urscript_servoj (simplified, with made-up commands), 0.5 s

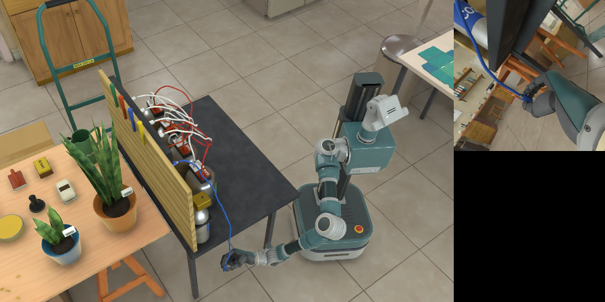R joints 79 4 138 83 86 -51 -79, 437 -634 556, 66 -75 6, -75 -66 0, 11, tips 15 33 124, 24 59 125, 7 60 125, -10 43 56, -22 42 51. Torso joints 348. Base. Camera 1258 -706 2334, -64 5 -77, 7 100 1
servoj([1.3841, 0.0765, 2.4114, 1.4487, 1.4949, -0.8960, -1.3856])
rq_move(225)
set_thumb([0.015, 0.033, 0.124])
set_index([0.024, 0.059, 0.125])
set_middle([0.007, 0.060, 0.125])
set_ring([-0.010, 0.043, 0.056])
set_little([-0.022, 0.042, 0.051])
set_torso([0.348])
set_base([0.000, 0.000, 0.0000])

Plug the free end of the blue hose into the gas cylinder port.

servoj([1.5979, -0.0365, 2.4587, 1.6869, 1.4452, -0.9474, -1.3887])
rq_move(255)
set_thumb([0.017, 0.054, 0.116])
set_index([0.022, 0.050, 0.122])
set_middle([0.006, 0.049, 0.121])
set_torso([0.345])
